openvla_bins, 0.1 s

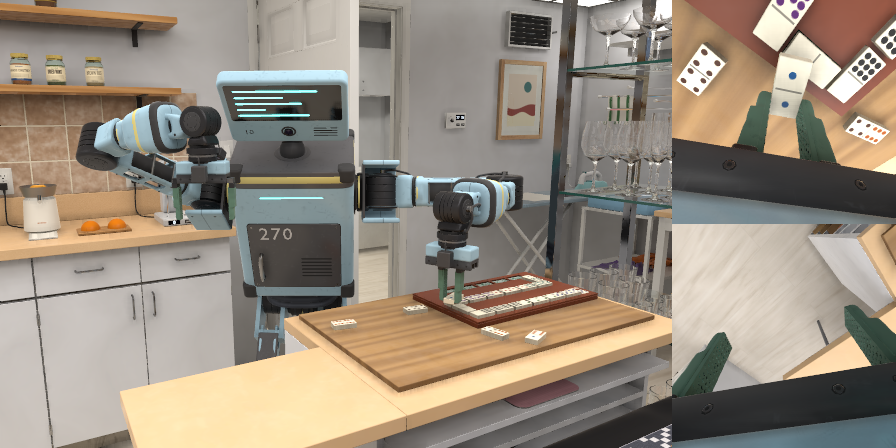R -298 -22 1253, 1 98 18, 100 0 -2, 110. L 266 167 1270, 1 98 18, 80 10 -59, 26. Base. Camera 470, -1 -98 -18

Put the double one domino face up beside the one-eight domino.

128 128 128 128 128 128 255 142 125 144 128 134 129 34 128 128 128
